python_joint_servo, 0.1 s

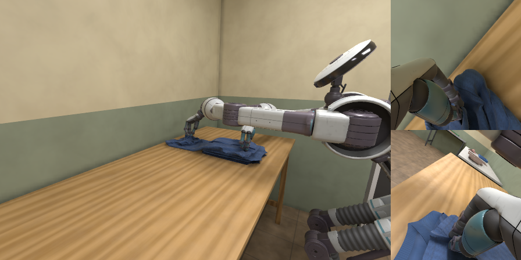R joints 108 45 -71 125 93 -57 -13, 557 40 75, 0 16 -99, 2 99 16, 0, tips 20 48 154, 28 65 156, 6 63 154. L joints 127 3 -94 50 53 -75 46, 1024 -42 63, 1 33 -94, -100 1 0, 0, tips 22 -49 154, 30 -67 156, 6 -62 153. Torso joints 282. Base. Camera 205 1107 454, 54 -81 -24, -83 -56 0
right.servo_j([1.881, 0.784, -1.239, 2.187, 1.616, -0.987, -0.227])
right.gripper.move(0.000)
right.move_thumb(0.020, 0.048, 0.154)
right.move_index(0.028, 0.065, 0.156)
right.move_middle(0.006, 0.063, 0.154)
left.servo_j([2.218, 0.054, -1.641, 0.871, 0.931, -1.311, 0.805])
left.gripper.move(0.000)
left.move_thumb(0.022, -0.049, 0.154)
left.move_index(0.030, -0.067, 0.156)
left.move_middle(0.006, -0.062, 0.153)
torso.move(0.282)
base.move(0.000, 0.000, 0.000)

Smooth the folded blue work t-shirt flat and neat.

right.servo_j([1.870, 0.787, -1.239, 2.188, 1.610, -0.977, -0.235])
right.move_thumb(0.023, 0.072, 0.145)
right.move_index(0.028, 0.048, 0.149)
right.move_middle(0.007, 0.059, 0.151)
left.servo_j([2.207, 0.043, -1.648, 0.861, 0.918, -1.310, 0.809])
left.move_thumb(0.024, -0.072, 0.145)
left.move_index(0.029, -0.051, 0.149)
left.move_middle(0.007, -0.059, 0.151)
